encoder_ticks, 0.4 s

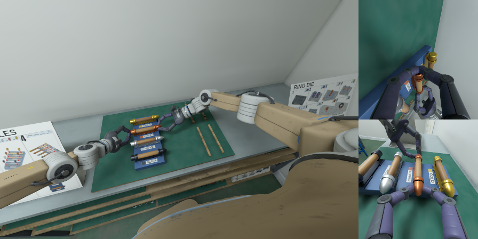R joints 57 27 -72 45 -44 36 112, 519 -129 869, 21 86 -47, 98 -21 7, 15, tips 0 -16 145, 0 15 145. L joints 68 21 -109 78 0 -21 -77, 546 28 867, 62 -56 -56, 60 -12 79, 0, tips 0 8 145, 0 -2 144. Torso joints 545. Base. Head -26 49. Camera 90 -35 1411, 59 -29 -75, -44 -90 0
2700,2353,1232,2560,1553,2453,3328,15,0,-16,145,0,15,145,2819,2283,808,2937,2052,1814,1172,0,0,8,145,0,-2,144,545,0,0,2048,1754,2602

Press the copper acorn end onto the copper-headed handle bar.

2697,2348,1236,2562,1557,2451,3329,0,0,9,132,0,-21,124,2819,2284,809,2936,2053,1828,1171,0,0,-20,127,0,35,115,545,0,0,2048,1754,2602
